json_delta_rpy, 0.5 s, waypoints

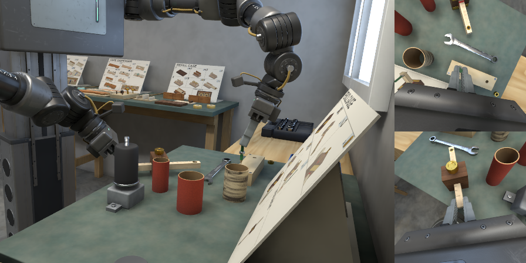R 367 25 31, 39 59 -71, 84 -55 1, 15. L 579 220 109, -30 -15 -94, -45 89 0, 7. Camera 967 -461 306, -61 76 -23, 77 64 6

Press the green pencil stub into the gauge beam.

{"right": {"position": {"x": 0.1, "y": 0.0, "z": 0.0}, "grip": 0.00}, "left": {"position": {"x": -100.4, "y": -46.3, "z": 9.4}, "rotation": {"roll": 0.0, "pitch": 0.5, "yaw": -26.0}, "grip": 0.00}}
